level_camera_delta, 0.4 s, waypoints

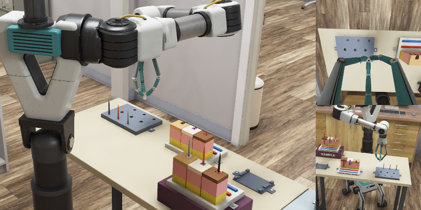R -30 752 1714, 0 100 1, 28 1 -96, 9, tips 0 -10 199, 10 6 199, -10 6 200. Base. Camera 902, 1 42 91, 100 -3 0

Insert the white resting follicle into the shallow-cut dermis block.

R615500380499500500491t500503499i497498499m505497498 B500500500
